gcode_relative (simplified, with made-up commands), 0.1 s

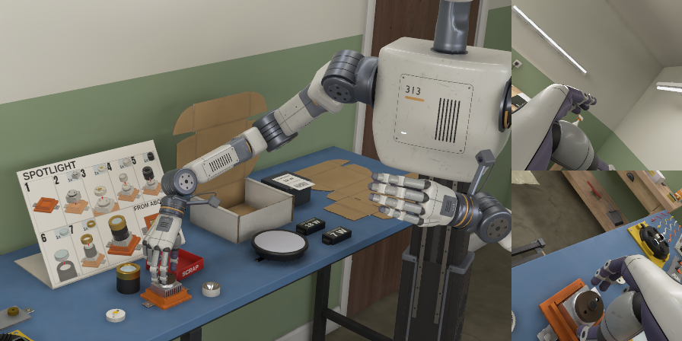R 330 -548 69, 1 1 -100, 99 16 1, 57, tips 15 11 125, 24 83 125, 6 83 126, -10 40 66, -21 39 59. L 597 42 523, 22 -97 10, -89 -24 -39, 96, tips 15 12 123, 21 -106 124, 4 -106 125, -13 -107 122, -28 -104 102. Base. Camera 1896 445 1043, -84 -41 -35, -45 89 4

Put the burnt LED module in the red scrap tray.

T1 G91 G1 X0.0 Y0.0 Z0.0 A0.0 B0.0 C0.0 S57.1
